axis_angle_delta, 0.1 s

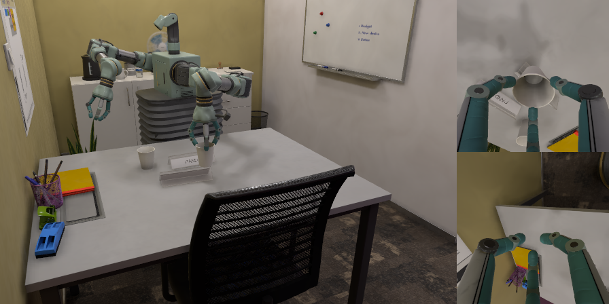R 487 157 169, 42 11 -90, -72 64 -26, 29, tips 0 -23 146, 19 11 146, -20 12 146. L 198 717 160, 0 0 -100, 38 93 0, 64, tips 0 40 147, 35 -20 146, -35 -20 147. Base. Camera 769 1891 625, -46 -81 -36, -87 50 0

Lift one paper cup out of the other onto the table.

right position: 0.0 0.0 0.0; rotation: -0.62 0.78 0.04 0.1; gripper: 3.0; thumb: 0.0 0.0 0.0; index: 0.0 0.1 0.0; middle: 0.0 0.0 0.0
left position: -3.9 4.6 -0.2; rotation: 0.99 0.12 0.06 0.3; gripper: 5.0; thumb: 0.0 -0.4 -0.1; index: -0.4 0.2 -0.1; middle: 0.6 0.3 -0.1
base: 0.0 0.0 0.0
